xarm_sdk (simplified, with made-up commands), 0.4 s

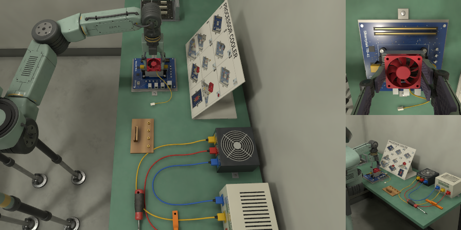R 647 397 884, 0 0 -100, 100 -1 0, 59. Camera 668 -338 1745, 5 48 -87, 100 -4 3
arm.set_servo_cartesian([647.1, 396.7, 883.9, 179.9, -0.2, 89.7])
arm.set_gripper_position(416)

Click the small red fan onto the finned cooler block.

arm.set_servo_cartesian([647.2, 396.6, 867.3, 180.2, 0.0, 89.7])
arm.set_gripper_position(348)
